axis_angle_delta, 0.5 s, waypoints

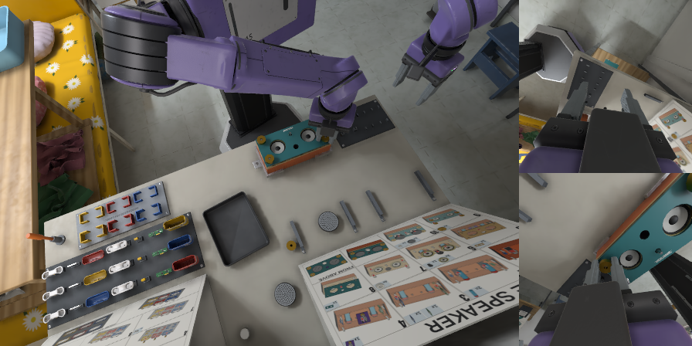R 424 -19 81, 0 0 -100, -76 -65 0, 22. L 466 198 141, 0 0 -100, 100 5 0, 63. Base. Camera 643 -291 685, -36 11 -93, 54 83 -11

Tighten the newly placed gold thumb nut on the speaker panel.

right position: 0.0 -0.1 0.0; rotation: 0.00 0.00 1.00 30.9; gripper: 3.7
left position: 0.0 0.0 0.0
base: 0.0 0.0 0.0
